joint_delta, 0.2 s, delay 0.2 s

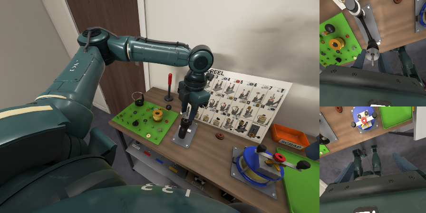R joints 131 45 -94 119 -53 98 -105, 317 -154 317, 0 0 -100, 0 -100 0, 110. L joints 111 42 -102 111 105 -86 38, 416 153 180, 0 0 -100, -48 -88 0, 40. Torso joints 334. Base. Head 37 40. Camera 97 51 483, 61 46 -64, 60 -80 0

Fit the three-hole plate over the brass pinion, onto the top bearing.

L491504497508489512504462 E499500
